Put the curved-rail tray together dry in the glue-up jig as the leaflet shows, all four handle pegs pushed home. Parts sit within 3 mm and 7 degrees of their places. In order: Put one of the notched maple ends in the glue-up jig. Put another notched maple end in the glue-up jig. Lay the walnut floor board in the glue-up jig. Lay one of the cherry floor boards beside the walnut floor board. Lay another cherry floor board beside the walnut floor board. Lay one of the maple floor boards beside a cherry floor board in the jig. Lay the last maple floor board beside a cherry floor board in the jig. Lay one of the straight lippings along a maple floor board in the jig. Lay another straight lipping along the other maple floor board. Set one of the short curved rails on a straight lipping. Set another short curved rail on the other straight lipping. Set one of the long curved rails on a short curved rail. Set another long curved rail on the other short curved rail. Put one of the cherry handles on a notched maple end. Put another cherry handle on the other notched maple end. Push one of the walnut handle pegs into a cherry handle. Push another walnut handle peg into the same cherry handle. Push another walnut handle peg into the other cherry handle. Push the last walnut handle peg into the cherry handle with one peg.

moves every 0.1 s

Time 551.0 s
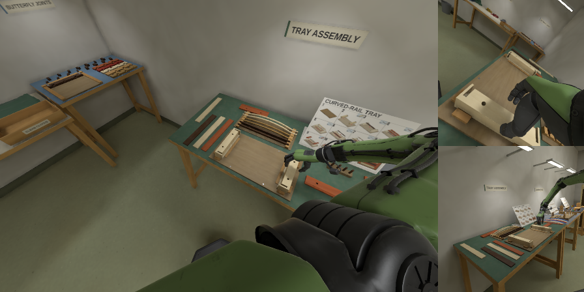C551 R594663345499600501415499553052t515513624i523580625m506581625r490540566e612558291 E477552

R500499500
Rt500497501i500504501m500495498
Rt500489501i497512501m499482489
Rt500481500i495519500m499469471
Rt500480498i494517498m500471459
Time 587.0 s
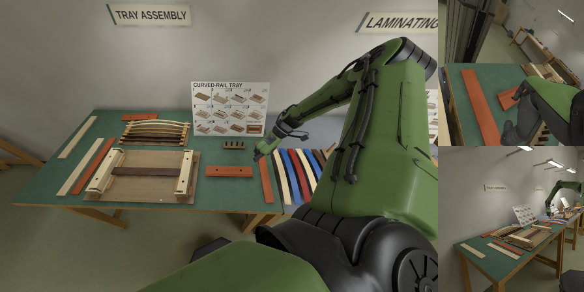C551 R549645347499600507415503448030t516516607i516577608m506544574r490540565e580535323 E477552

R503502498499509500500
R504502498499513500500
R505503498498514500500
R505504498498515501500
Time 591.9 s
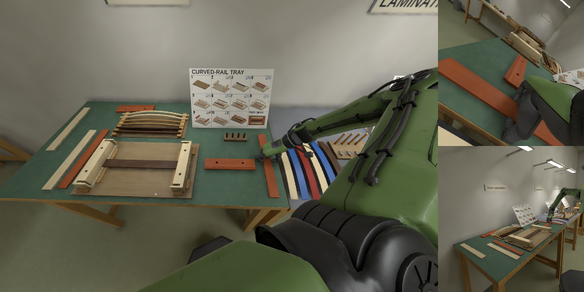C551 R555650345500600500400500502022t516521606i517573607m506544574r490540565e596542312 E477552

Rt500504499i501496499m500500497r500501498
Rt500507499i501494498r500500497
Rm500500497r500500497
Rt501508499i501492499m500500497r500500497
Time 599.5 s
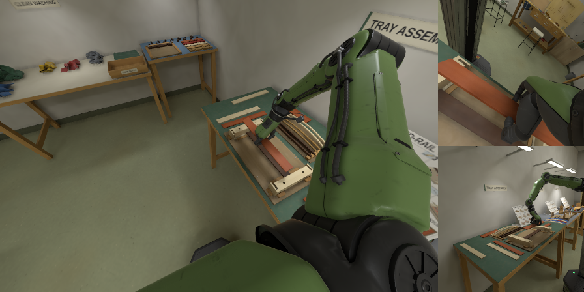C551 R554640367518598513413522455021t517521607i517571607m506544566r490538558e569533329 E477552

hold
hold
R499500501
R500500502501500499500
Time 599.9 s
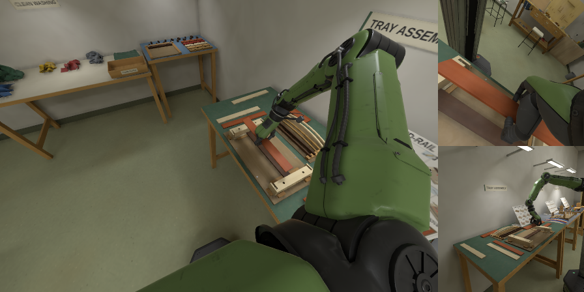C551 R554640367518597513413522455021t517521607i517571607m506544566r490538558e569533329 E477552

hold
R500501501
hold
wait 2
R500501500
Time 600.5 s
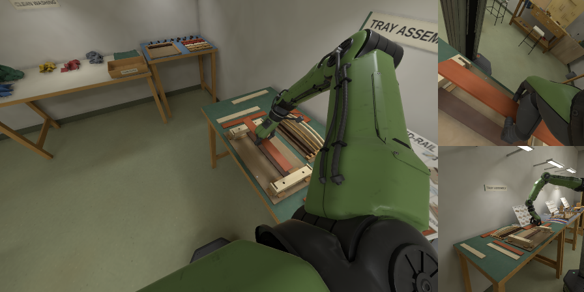C551 R554640368519597514414523455021t517521607i517571607m506544566r490538558e569533329 E477552

R500508500e500508500
R499517500e500517500
R499524500e499523500
R500526501e498524501
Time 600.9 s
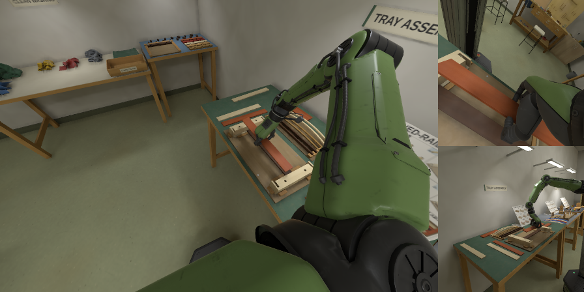C551 R554640368519597514414523455021t517521607i517571607m506544566r490538558e569533329 E477552

R500527501e498524501
R499525500e499523501
R499520500e500521500
R499512501e501516499
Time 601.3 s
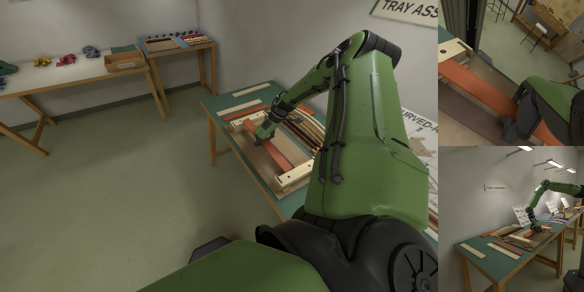C551 R554641368519597514414524455021t517521607i517571607m506544566r490538558e568533329 E477552

hold
R500500500
hold
hold
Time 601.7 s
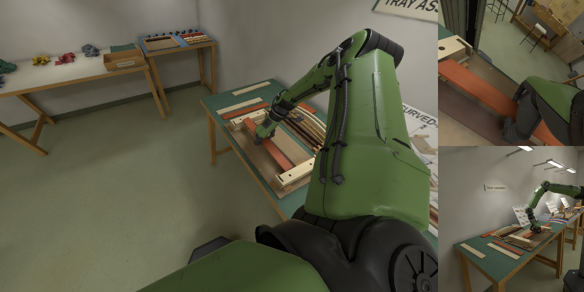C551 R554640368519597514414523455021t517521607i517571607m506544566r490538558e569533329 E477552

hold
R500501499
R501501497
hold
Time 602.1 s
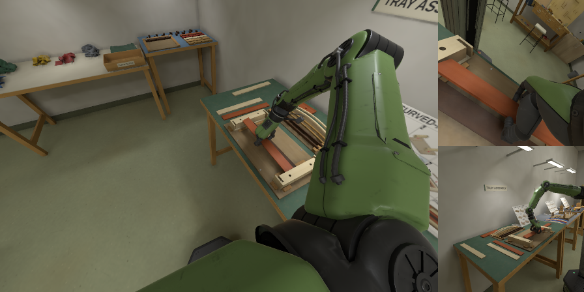C551 R555641367519597514414523455021t517521607i517571607m506544566r490538558e569533329 E477552

R500500498
R500501499499500501500
hold
R500500500500500500500
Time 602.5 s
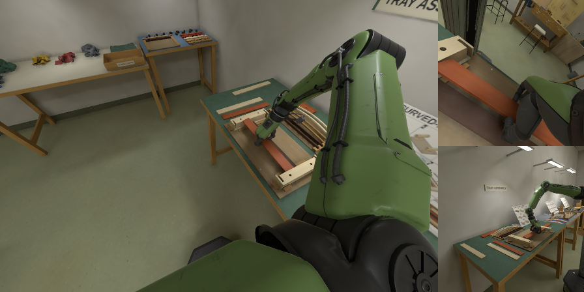C551 R555640367518598513413522455021t516521607i517571607m506544566r490538558e569533329 E477552

hold
hold
R499504499e500503500
R499512500e500511500
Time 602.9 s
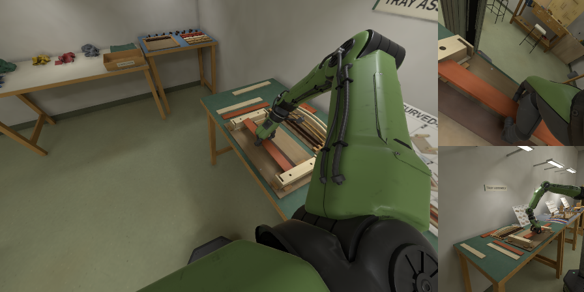C551 R555641367518597513413522455021t516521607i517571607m506544566r490538558e569533329 E477551

R500518500e500518500
R500517500e500518500
R500510500e500511500
hold
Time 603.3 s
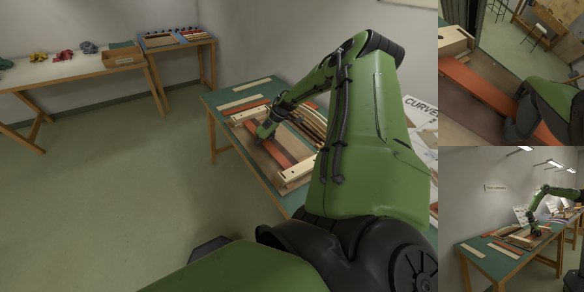C551 R555640367518597513413522455021t516521607i517571607m506544566r490538558e569533329 E477552

hold
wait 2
Rt500506498i501494498
Rt500502500i500498500
Rt500499500i500501500
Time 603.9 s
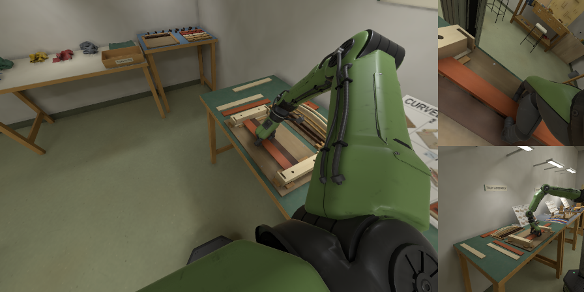C551 R555641367518597513413522455021t516521607i517572608m506544566r490538558e569533329 E477552

Rt500498500i500502500
Rt500496500i500503500
Rt499496500i499505500m500500502r500501502
Rm500500505r500501504
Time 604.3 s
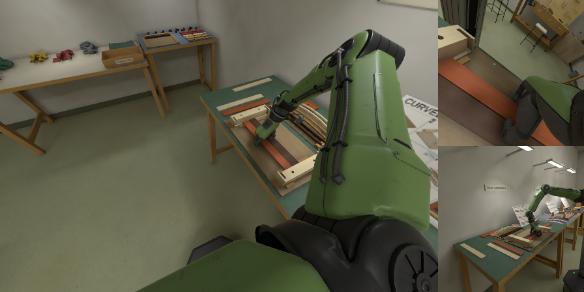C551 R555640367518597513413522455027t516517607i516576608m506544566r490538559e569533329 E477552

Rm500500506r500502506
Rt500499500m500500505
Rm500500503r500501503
Rm500500502
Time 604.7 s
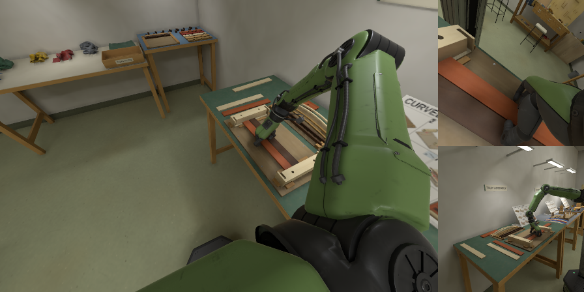C551 R555640367518597513413522455030t516516607i516578608m506544574r490540565e569533329 E477552

Rr500500501
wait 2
R500496500e500495500
R500487500e500487500
R500479499e501480500
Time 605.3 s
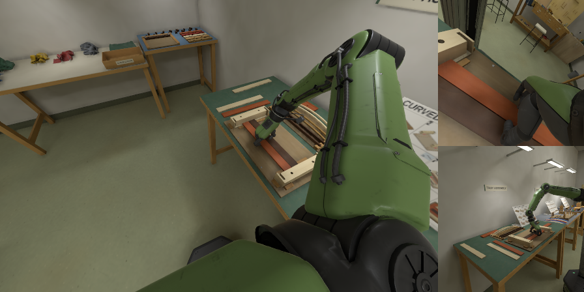C551 R555640367518597513413522455030t516516607i516578608m506544574r490540566e569534329 E477552

R500474499e501476499
R500472499e502476499
R500474499e501476499
R500478499e500478500
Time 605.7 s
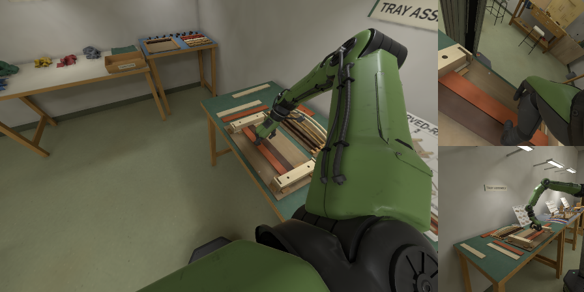C551 R555639367517598513413521455030t516516607i516578608m506544574r490540566e570534329 E477552

R500483499e499480501
hold
hold
hold
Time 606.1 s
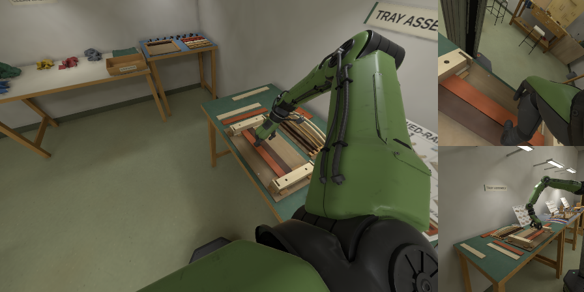C551 R555641367518597513413522455030t516516607i516578608m506544574r490540566e569533329 E477552

hold
hold
hold
Rt501499503i500503504m500500503
Rt502493511i501511513m499504520
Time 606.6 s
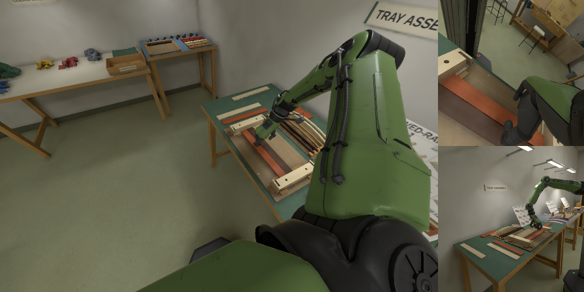C551 R555641367518597513413522455031t516515608i516579609m506543575r490540566e569533329 E477552

Rt500484516i502521516m498519540
Rt500477512i507520511m499549544
Rt499481505i506513503m501557528
Ri505505500m502534509
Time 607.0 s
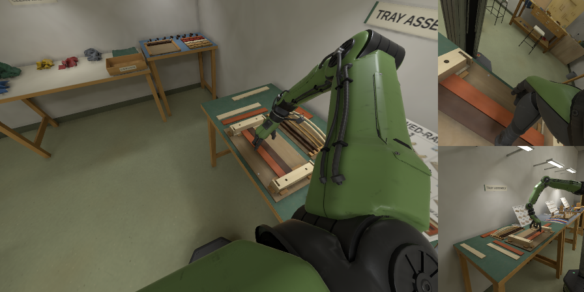C551 R555641367518597513413522455089t516492624i522604625m505589626r490540566e569533329 E477552

Rt499496499m501518500
hold
hold
hold
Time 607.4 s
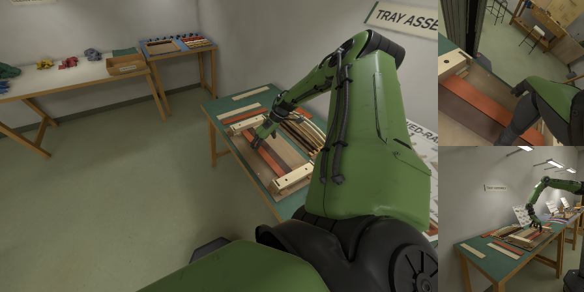C551 R555641367518597513413522455096t515488623i523604625m506606626r490540566e569533329 E477552

B505500500
B514500498
B525500497
B536500495
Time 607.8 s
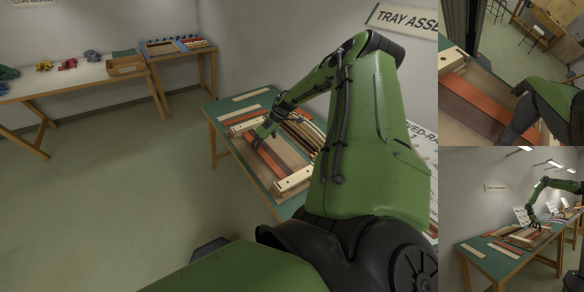C551 R554640368518597514413522455096t515488623i523604625m506606626r490540566e569533330 E477552

B545500494
B553500492
B559499491
B564499491
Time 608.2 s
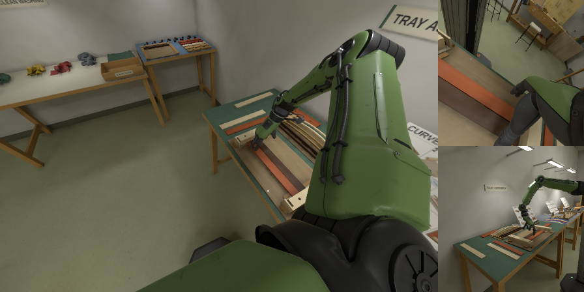C551 R555640367518597513413522455096t515488623i523604625m506606626r490540566e568533332 E477552

B567499492
B568500493
B566500492
B563499491
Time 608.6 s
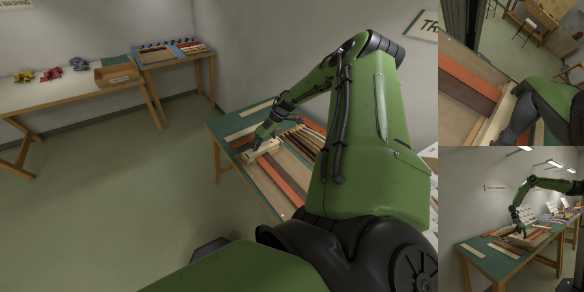C551 R555641367518597513413522455096t515488623i523604625m506606626r490540566e569533328 E477552

B558499491
B551500494
B543500496
B534500495
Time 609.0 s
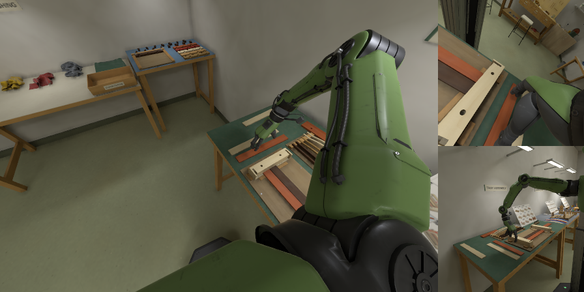C551 R555641367518597513413522455096t515488623i523604625m506606626r490540566e569533328 E477552

B524500496
B513500498
hold
hold
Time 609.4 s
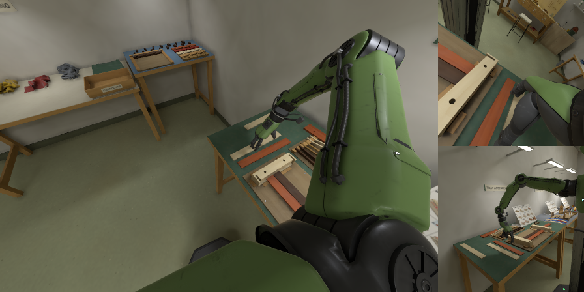C551 R555641367518597513413522455096t515488623i523604625m506606626r490540566e569533328 E477551

hold
hold
hold
hold
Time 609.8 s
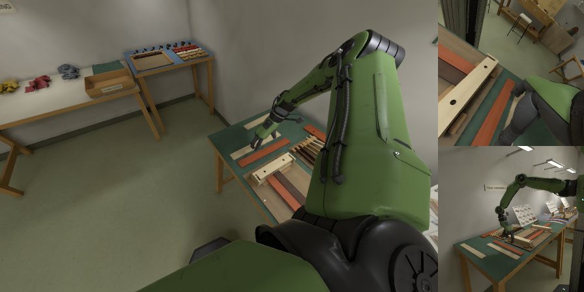C551 R555641367518597513413522455096t515488623i523604625m506606626r490540566e569533329 E477552

hold
hold
R502501500501505500500t500508501i500492500m500492499
R504503501501510500500t500511501i500488500m500488499
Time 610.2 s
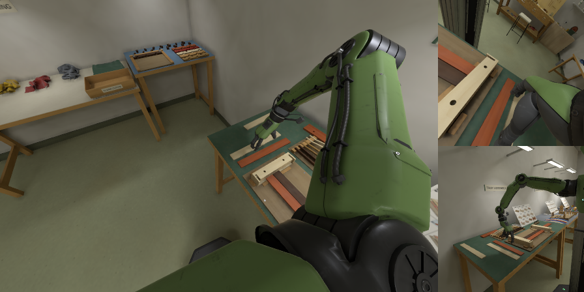C551 R555641367518597513413522456096t515488623i523604625m506606626r490540566e570533329 E477552

R505503501502514500500t500513501i500489500m500488500
R505503501502516500500t499512500i500489500m500487500
R505504501502517500500t499512500i500488500m500488500
R505503501502517500500t500512500i500489500m500488500
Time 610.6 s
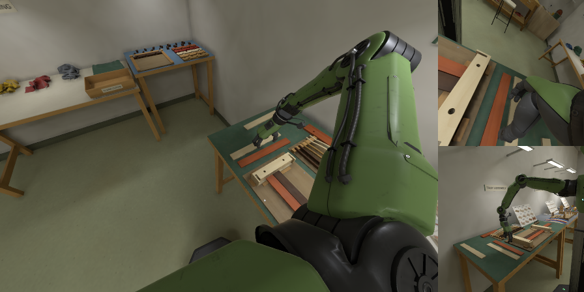C551 R557642367521597512406524476068t515505624i523587626m506589625r490540566e575533326 E477552

R504503501502517501500t500506500i500499500m500498500
R504503501502517501500t501516498i500494499m500493499r500501498
R504502501502517502500t500499500i500499500m500499500r500500501
R504502501502517502500t501510499i500492499m500492499r500500499
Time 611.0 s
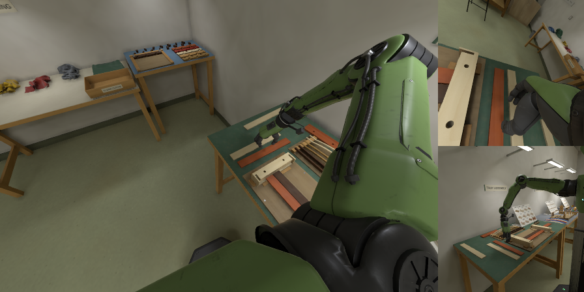C551 R559643368522597508403522505044t515519624i523578625m506579625r490540565e580534323 E477552

R503502501502517503500t500496501i500501501m500500501r500500501
R503502501501517503500i500501500
R502501501501517503500
R502501501501517503500
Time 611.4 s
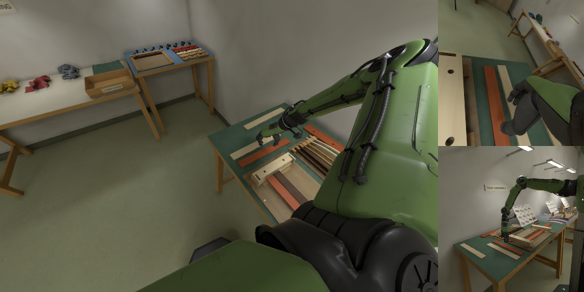C551 R560644368521598505406518527046t515517625i523578625m506578626r490540566e586535320 E477552

R502502500501517504500
R502501501502516504500
R501501501502516504500
R501501501501516504500
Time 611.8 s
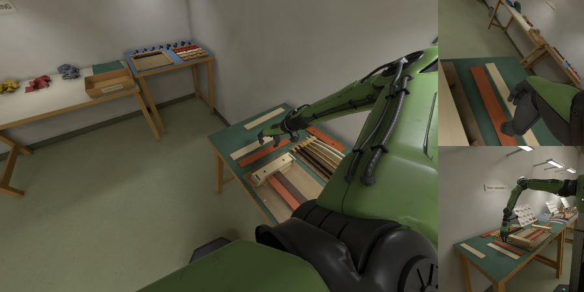C551 R561645369516599503415513551047t515516625i523578625m506579626r490540566e591536316 E477552

R501500500501516505500
R501500501501517506500
R501500500501517506500
R501500501501516505500
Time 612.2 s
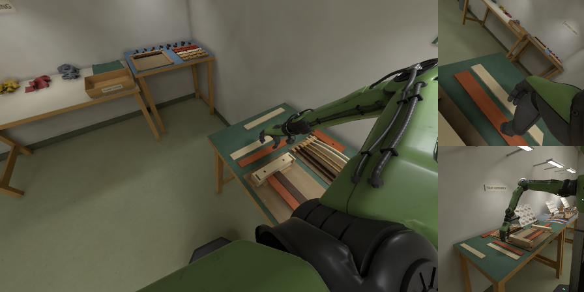C551 R561645369508600501432505573047t515516625i523578625m506579626r490540566e595538312 E477552

R500499501501516506500
R500499501501515506500
R500499500501511504500
R500499500501507503500
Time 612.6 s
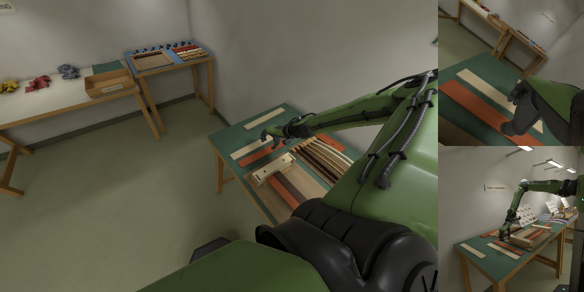C551 R561645369500600501448499586047t515516625i523578625m506579626r490540566e598540309 E477552

hold
hold
R500501500
R500505500e499505501
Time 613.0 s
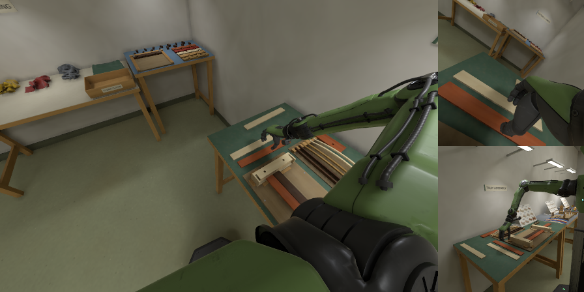C551 R561645369499600502451498587047t515516625i523578625m506579626r490540566e599541309 E477552

R500513500e499512501
R500519500e499519501
R500520501e500520500
R499515501e499515500
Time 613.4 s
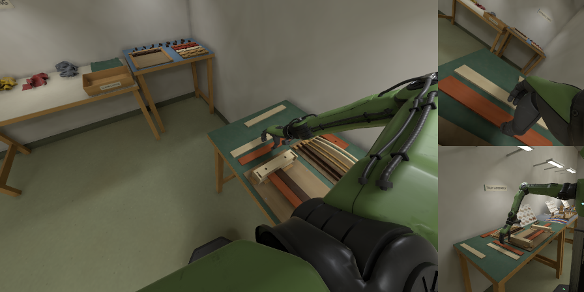C551 R562645369499600501451498587047t515516625i523578625m506579626r490540566e599541308 E477552

R499507500
hold
hold
R501501499500501500500
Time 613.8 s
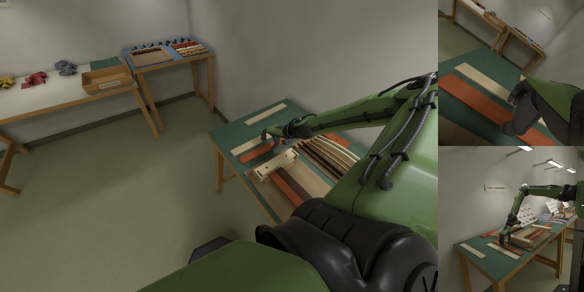C551 R561645369499600502450498587047t515516625i523578625m506579626r490540566e599541309 E477552

R501502499
R501502499
hold
hold
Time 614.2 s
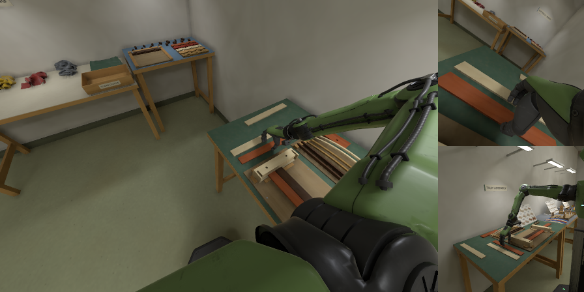C551 R562645369499600501451498587047t515516625i523578625m506579626r490540566e599541308 E477552

hold
R500502500
R500508500e500509500
R500514500e500515500
R500515501e500515500
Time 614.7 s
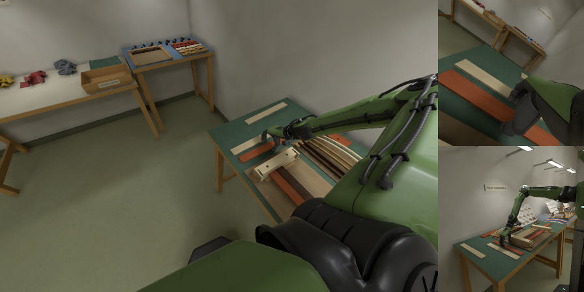C551 R562645369499600502451498587047t515516625i523578625m506579626r490540566e600541308 E477552

R499510501e499510501
hold
hold
hold
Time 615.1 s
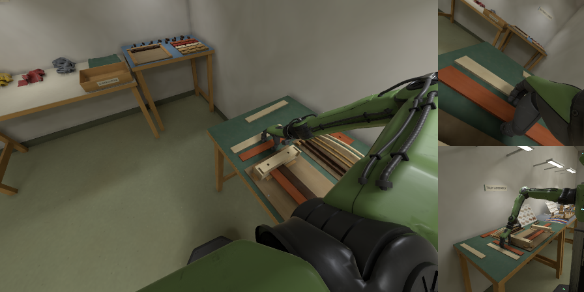C551 R562645369499600501451498587048t515515625i523578625m506579626r490540566e599541309 E477552

hold
Ri499501501m499501500
Ri497513500m498513501
Rm498514501
Ri499511500m499513500
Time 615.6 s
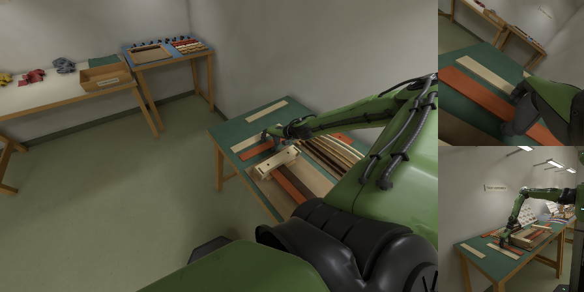C551 R562645369499600501451498587055t515515625i521586626m504586626r490540566e599541308 E477552

Ri500506500m500511498
Ri500505500m500509498
Ri500505500m500504499
Ri500504500
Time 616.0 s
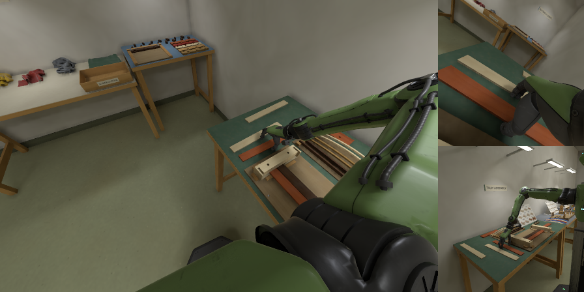C551 R562645369499600501451498587068t515515625i521597626m504600625r490540566e599541308 E477552

Rm500499501
hold
Rm500499500
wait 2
Rt501509500
Rt501511500
Rt502513499
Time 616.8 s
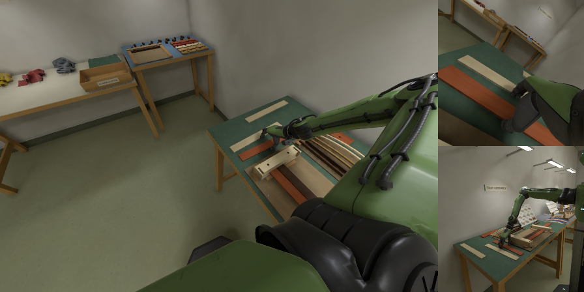C551 R562645369499600501451498587060t516523625i521598626m504598625r490540566e599541308 E477552

Rt502515498
Rt502511498
Rt500499500
Rt499493501
